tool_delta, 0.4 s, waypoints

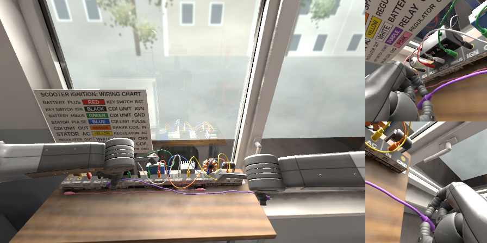R 261 425 320, 31 95 -10, 37 -2 93, 1, tips 18 35 106, 18 57 108, 7 44 64, -10 42 57, -21 41 52. L -246 419 364, -30 95 -13, 43 2 -90, 1, tips 17 -34 106, 18 -57 108, 7 -45 65, -10 -42 58, -22 -42 52. Base. Camera 548, 0 43 90, 100 0 0

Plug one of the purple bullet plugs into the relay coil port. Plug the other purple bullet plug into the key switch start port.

R428487477505507510499t501508496i502492496m500500499r500501499l500500499 L539525435495507489499t501497499i500503498m500500500r500500500l501501501 B500500500
